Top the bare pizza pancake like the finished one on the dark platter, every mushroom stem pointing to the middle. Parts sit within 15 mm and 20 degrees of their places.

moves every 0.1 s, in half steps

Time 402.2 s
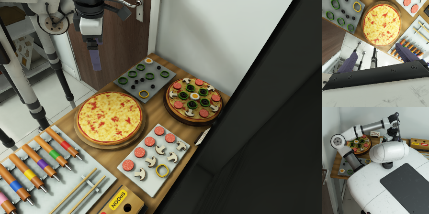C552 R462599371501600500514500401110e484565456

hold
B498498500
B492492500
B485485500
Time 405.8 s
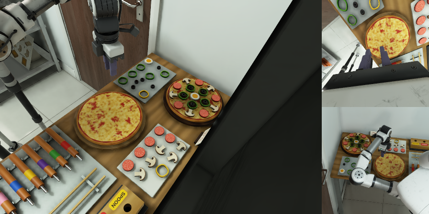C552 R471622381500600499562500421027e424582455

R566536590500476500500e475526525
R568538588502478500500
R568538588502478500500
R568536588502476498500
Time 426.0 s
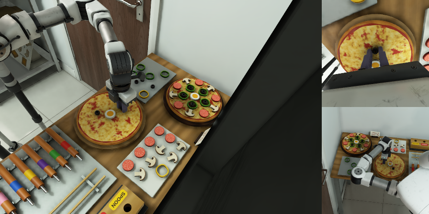C552 R478660367500600500575500433026e437601448

hold
hold
hold
R500486500
R503472506
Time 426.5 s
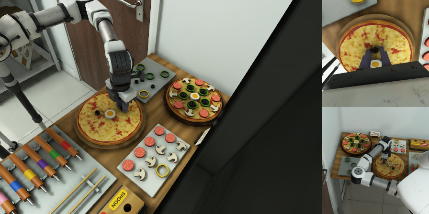C552 R478658367500600500574500433026e437600448

R519468526
R538474550
R555484572
R567494586
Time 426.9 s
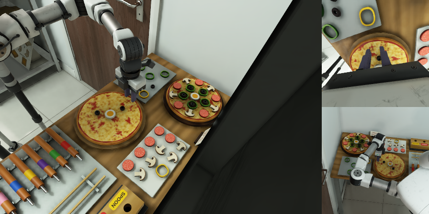C552 R488653379500600500575500433026e434598451

R572498592
R572502592500500500500
R567512586
R560522577
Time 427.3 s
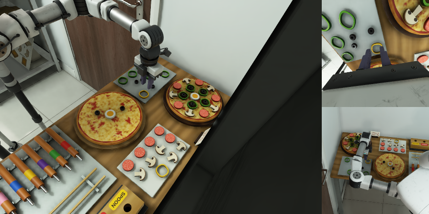C552 R503655398499600500575500433026e431599454

R546530559
R531530538
R516520518
R505506505
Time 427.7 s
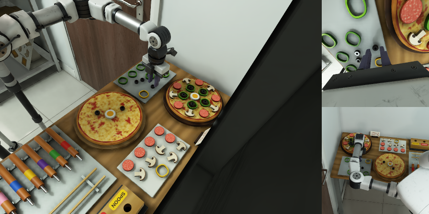C552 R509660405500600500575500433026e432602454

hold
hold
R500514498
R498528498
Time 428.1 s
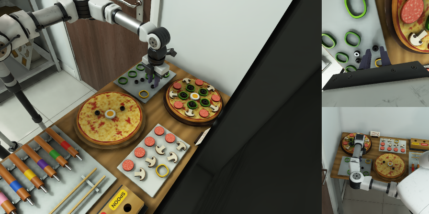C552 R509660405500600500575500433026e432603454

R498528498
R500520500500500500490
R500512500
hold
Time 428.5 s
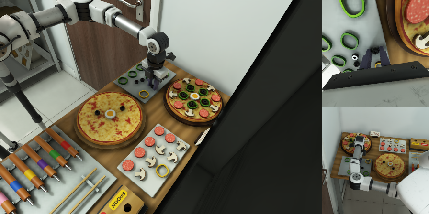C552 R508665405500600500574500433019e432605454

hold
hold
hold
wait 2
R500486500
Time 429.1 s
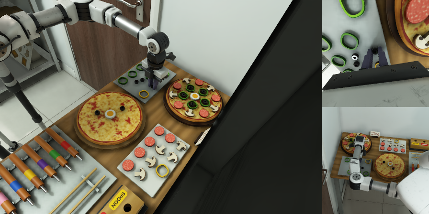C552 R508665405500600500574500433017e432605454

R500470498
R490452485e502482498
R479442464e503480496
R463452434e505478493
